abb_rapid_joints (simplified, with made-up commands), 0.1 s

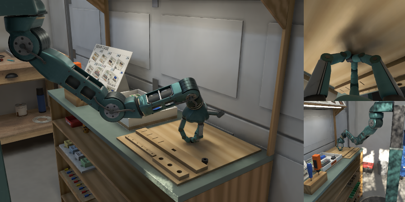R joints 35 44 67 36 -86 134, 578 -253 865, 2 10 -99, -95 -31 -5, 9, tips 0 -19 151, 2 1 144, -15 9 151. Torso joints 615. Base. Camera -148 -1057 1389, 52 79 -32, 83 -56 -1
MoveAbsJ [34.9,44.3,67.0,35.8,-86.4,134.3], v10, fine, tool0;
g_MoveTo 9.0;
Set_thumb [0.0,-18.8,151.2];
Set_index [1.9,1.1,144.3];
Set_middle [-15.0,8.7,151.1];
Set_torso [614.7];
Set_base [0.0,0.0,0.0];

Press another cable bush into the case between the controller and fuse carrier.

g_MoveTo 0.0;
Set_thumb [0.0,-5.2,144.8];
Set_index [-0.1,-0.1,143.6];
Set_middle [0.9,-0.7,141.6];
